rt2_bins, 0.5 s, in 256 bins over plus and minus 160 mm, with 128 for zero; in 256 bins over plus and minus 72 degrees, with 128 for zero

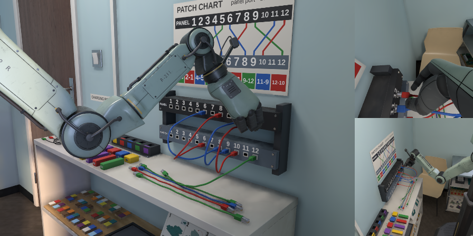R 501 569 228, 2 68 -74, 79 -47 -40, 11, tips 20 35 149, 21 77 150, 8 53 89, -14 48 79. Base. Camera 698 -254 411, -45 87 -20, 89 45 0

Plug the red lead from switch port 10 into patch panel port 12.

0 125 128 129 119 89 123 232 128 128 128 128 128 128 128 128 128 128 128 128 128 128 128
